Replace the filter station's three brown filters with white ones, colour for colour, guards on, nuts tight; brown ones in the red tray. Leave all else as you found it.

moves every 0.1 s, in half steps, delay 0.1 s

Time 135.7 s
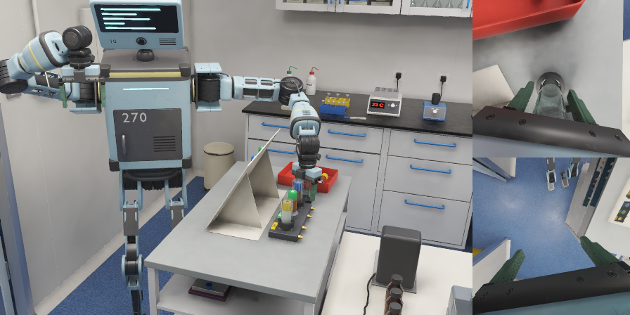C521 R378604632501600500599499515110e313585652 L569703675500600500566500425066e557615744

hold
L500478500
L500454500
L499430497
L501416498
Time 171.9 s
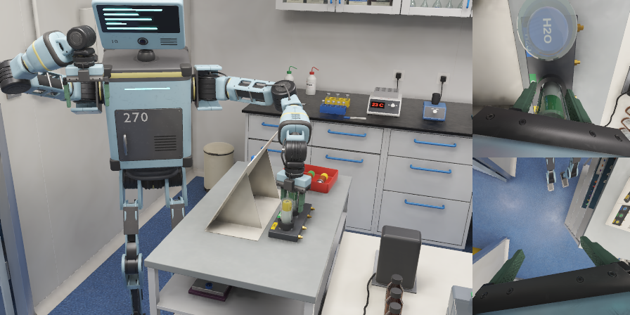C521 R380604635501600500599499517110e315585652 L552694633500600500583500444056e548611704

L498500499500590500500
L498500499500608500500
L498500499499612502500
L498500499501612503500
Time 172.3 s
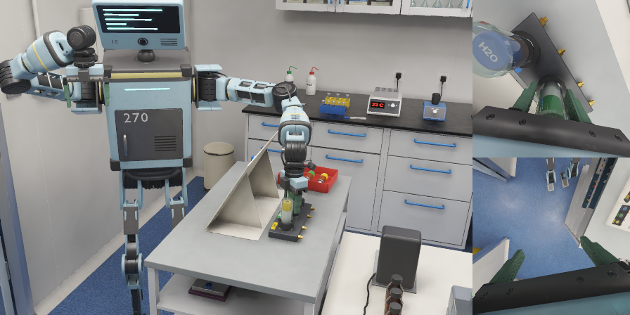C521 R381604635501600500599499517110e315585652 L552694633500600500531500405056e548613705

L497500501500614500500
L497500501500612500500
L497500501501614503500
L499500502501612503500e499498497
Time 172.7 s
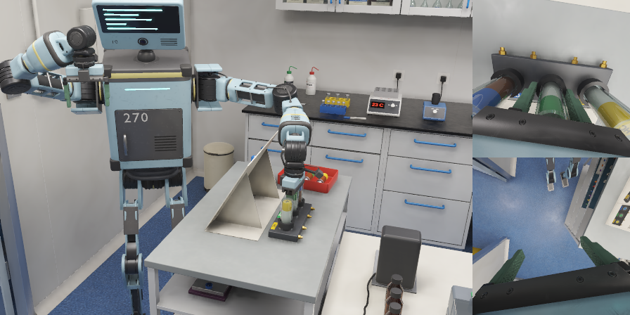C521 R381604635501600500599499517110e315585652 L552694632500600500449500414056e548614706

L499500502500612500500
L499500502499614502500
L499500502501612503500
L499500502501612503500
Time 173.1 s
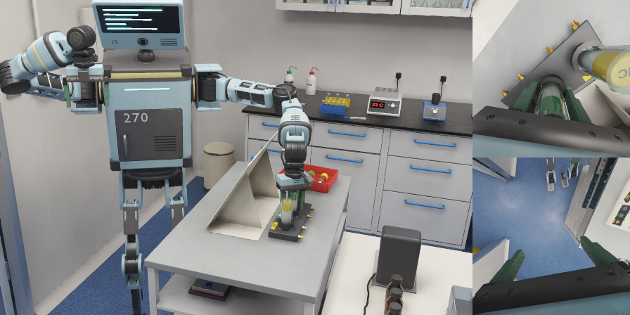C521 R380604635501600501599499517110e315585652 L552694632500600500401500483056e548614706

L499500502501612503500
L499500502501612503500e498498499
L499500502501612503500
L501500503501612503500
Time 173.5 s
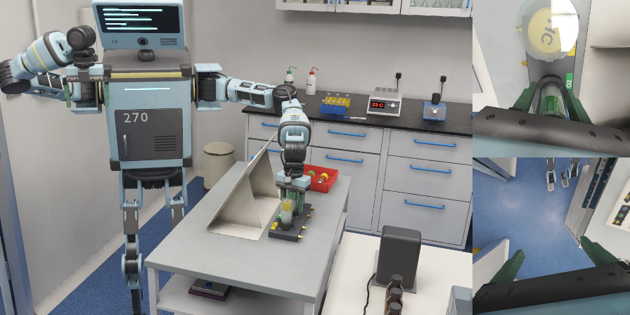C521 R380604635501600500599499517110e315585652 L551694632501600499422501563056e548615706

L501500503502612501500
L501500503502612501500
L501500503502612501500
L502500501502612501500e498496495
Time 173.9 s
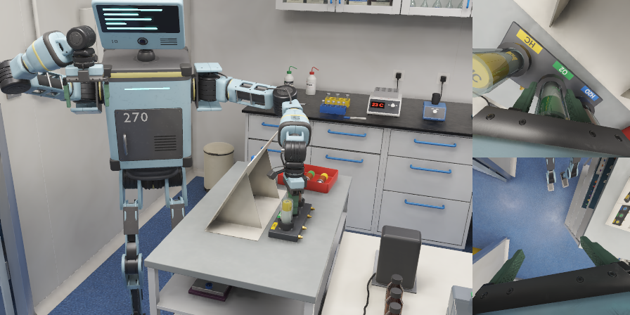C521 R380604635501600501599499517110e315585653 L551695632500600499496501600056e549616707

L502500501503614499500
L502500501503608499500
L502500501503570499500
L500500500501526498510
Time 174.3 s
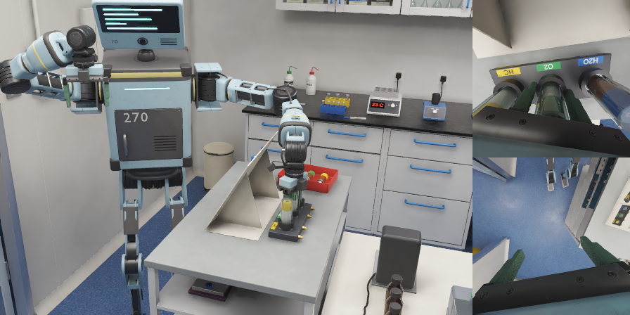C521 R380604635501600501599499517110e315585652 L551695633500600500569500573056e548616706

L500500500501504498500
hold
hold
hold
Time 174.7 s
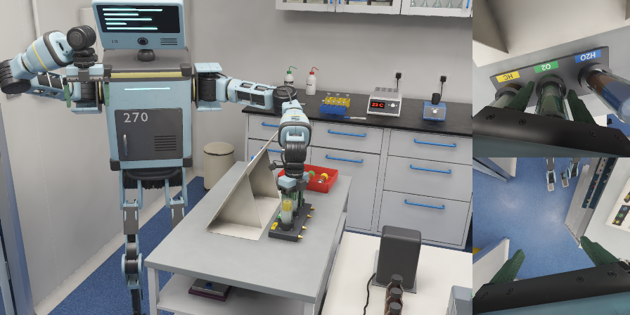C521 R380604635501600500599499517110e315585652 L551695633500600500572500569066e548616706

hold
L500500500500452500500
L500500500500404500500
L500500500500388500500e499494497
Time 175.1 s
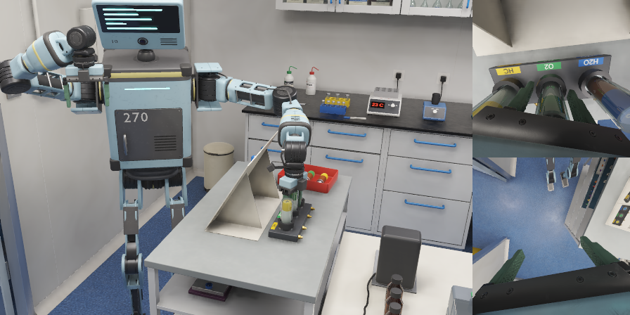C521 R380604635501600500599499517110e315585652 L551695633500600500544500590066e548616706

L500500500501388498500
L500500500501388498500
L500502500500388500500
L500500500498388499500
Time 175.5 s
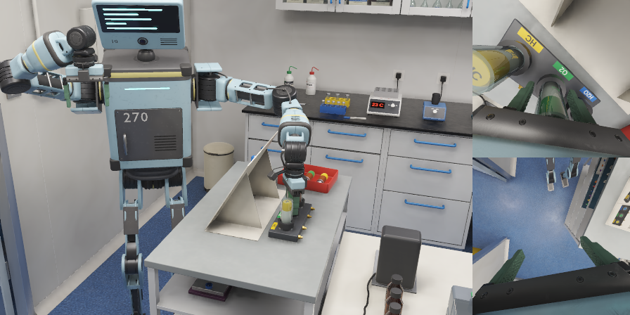C521 R380604635501600501599499517110e315585653 L551695633500600501471499596066e548616706

L500500500499386497500
L500500500501386498500e499492497
L500500500500388500500
L501498498500388500500
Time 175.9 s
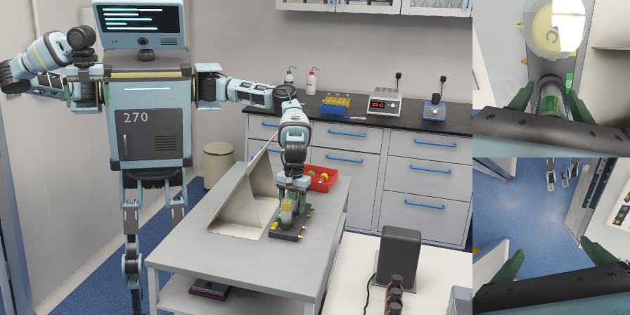C521 R380604635501600501599499517110e315585652 L551695633500600500409500541066e548615706

L500500500500388500500
L500500500501388498500
L500500500501388498500e499492497
L500500500501388498500
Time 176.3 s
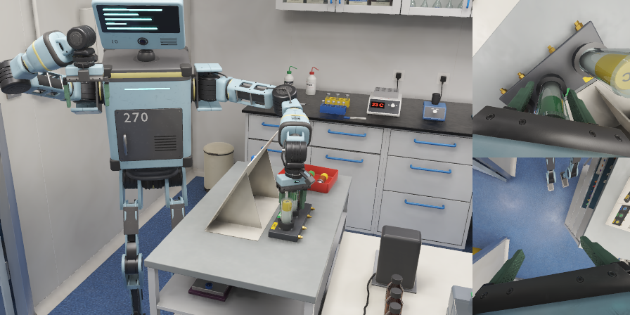C521 R380604635501600500599499517110e315585652 L551695633500600500409500458066e548615706

L500500500500388500500
L500500500500386500500
L500500500501386498500
L500500500501388498500e498492499
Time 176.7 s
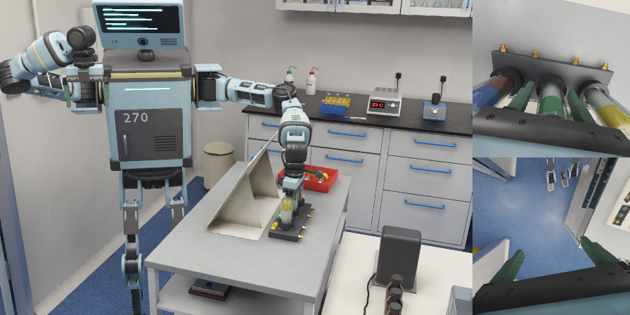C521 R380604635501600500599499517110e315585652 L552695633499600500473500404066e548614705

L500500500501390498500
L500500500500388500500
L500500500500394500500
L500500500500434500500
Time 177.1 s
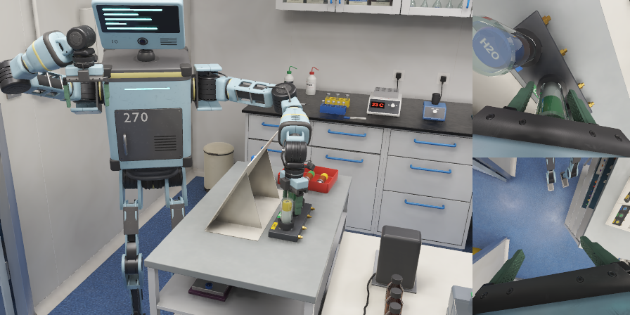C521 R380604635501600501599499517110e315585652 L552695633500600500554500416066e548613705

L498500499500478500480
hold
L500500500
hold
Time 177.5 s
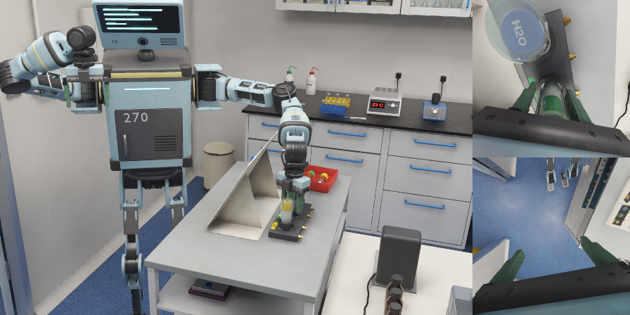C521 R380604635501600501599499517110e315585652 L551695632500600500569500428056e548613705

L499500502500508500500
L499500502500548500500
L499500502500590500500e500498500
L500500500500610500500
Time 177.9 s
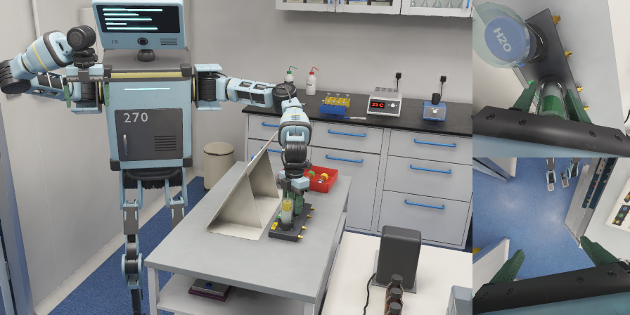C521 R381604635501600500599499517110e315585652 L551695632500600500540500408056e548613705

L500500500500612500500
L500500500499612502500
L500500500499612502500
L500500500500614500500e500498500
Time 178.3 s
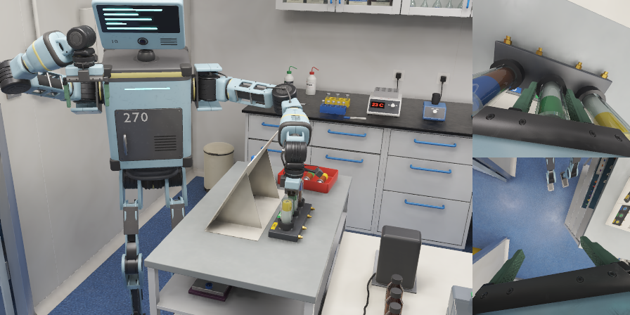C521 R380604635501600501599499517110e315585652 L551695633500600500467500406056e548614705

L500500500500612500500
L500500500499612502500
L500500500499612502500
L500500500499612502500
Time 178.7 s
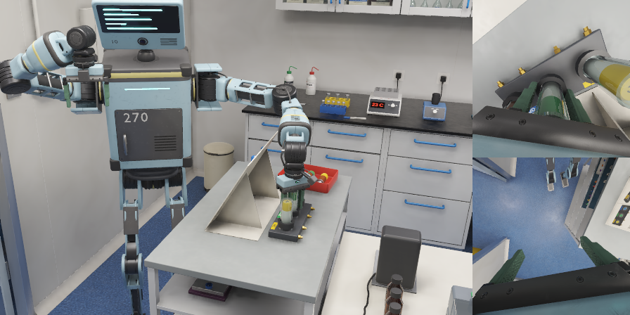C521 R380604635501600500599499517110e315585652 L551695633500600500407500463056e548615705

L500500500501614503500e500500500
L500500500501612503500
L500500500501612503500
L499500502501612503500
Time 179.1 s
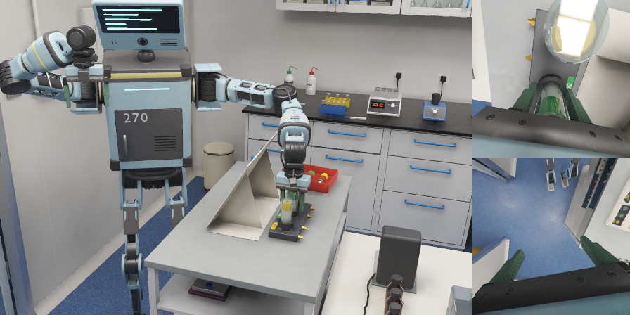C521 R380604635501600501599499517110e315585652 L552695633501600500411501546056e548615706

L499500502501612503500
L499500502503614503500e497498497
L499500502504612502500
L499500502504612502500
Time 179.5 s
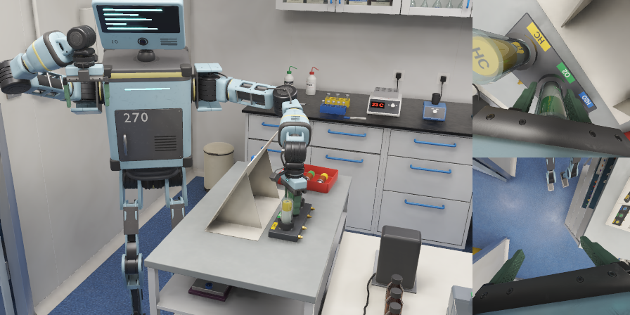C521 R380604635501600500599499517110e315585652 L552695632500600499476501597056e549616706

L499500502504614502500
L499500502502612501500
L499500502503612499500e497498497
L499500502503608499500
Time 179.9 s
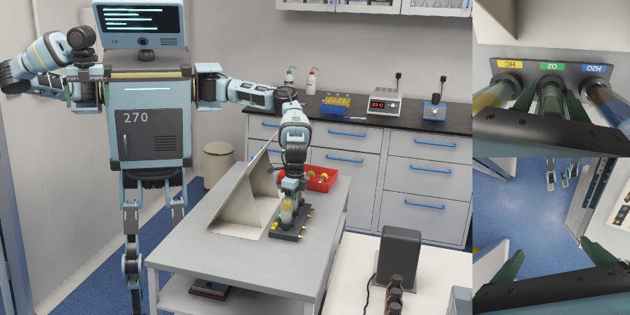C521 R381604635501600501599499517110e315585652 L552695632500600500566500575056e548616706

L500500500500570500500
L499500502500526500511
hold
hold
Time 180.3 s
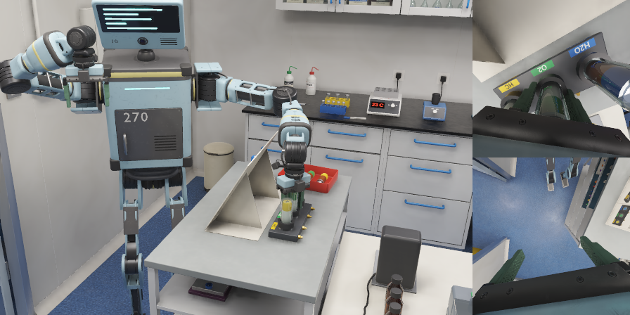C521 R380604635501600501599499517110e315585653 L551695633500600500586500551063e548617706

hold
hold
hold
L501500498501452498500
L501500498501404498500
